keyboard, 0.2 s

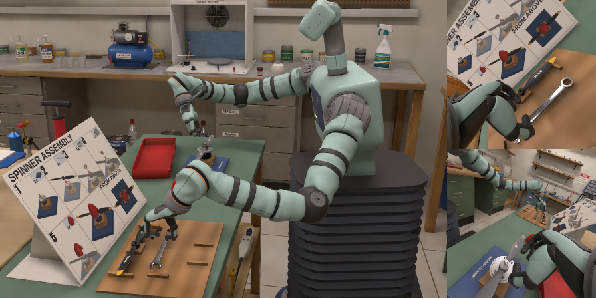R -92 562 1567, 40 91 -6, -15 0 -99, 12, tips 14 22 91, 14 57 92, 5 37 63. L -164 641 1022, 0 100 0, 99 0 -13, 14, tips 14 -21 90, 14 -59 91, 6 -36 62. Base. Camera 683, 0 36 93, 100 1 0

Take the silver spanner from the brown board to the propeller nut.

R> x1 L> f15 w2
